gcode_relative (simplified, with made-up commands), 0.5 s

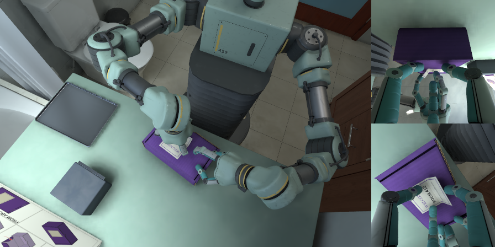R 487 -67 91, -12 4 -99, -26 96 6, 51, tips 0 -34 147, 29 17 146, -29 17 146. L 520 27 93, -18 -72 -67, 93 10 -36, 43, tips 0 29 146, 26 -15 146, -26 -15 146. Base. Camera 702 17 745, -38 -11 -92, -37 93 4

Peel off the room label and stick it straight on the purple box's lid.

T1 G91 G1 X-24.5 Y6.5 Z-5.5 A0.0 B0.0 C0.0 S40.3
T1 M100 (thumb) 0.0 3.0 -0.3
T1 M100 (index) -3.0 -1.3 -0.8
T1 M100 (middle) 2.8 -1.5 -0.8
T2 G91 G1 X0.0 Y0.0 Z0.0 A0.0 B0.0 C0.0 S48.6
T2 M100 (thumb) 0.0 1.2 0.1
